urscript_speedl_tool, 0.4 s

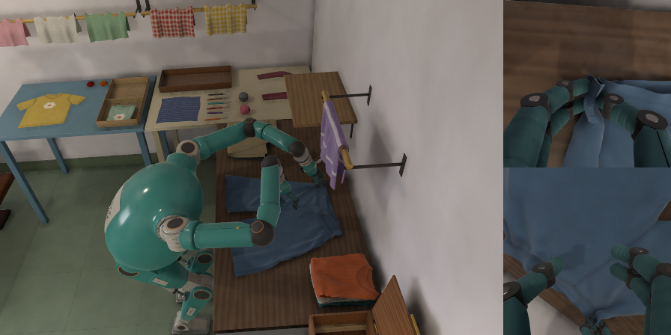R 92 1298 1201, 29 96 -3, -76 25 60, 50, tips 0 -34 146, 12 33 146, -12 33 147. L 255 1361 1396, 49 87 1, 5 -2 -100, 1, tips 0 14 145, 12 -4 146, -12 -4 146. Base. Camera 2170, -3 67 74, 100 5 0

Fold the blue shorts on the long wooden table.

speedl(in_tool([-0.020, 0.201, -0.051, -0.15, 0.12, 0.53]), a=5) # right
rq_move(153) # right
set_thumb([0.000, 0.000, 0.000]) # right
set_index([0.000, 0.000, 0.000]) # right
set_middle([0.000, 0.000, 0.000]) # right
speedl(in_tool([0.001, 0.000, -0.002, 0.00, 0.13, 0.00]), a=5) # left
rq_move(255) # left
set_thumb([0.000, 0.000, 0.000]) # left
set_index([0.000, 0.000, 0.000]) # left
set_middle([0.000, 0.000, 0.000]) # left
set_base([0.000, 0.000, 0.000])
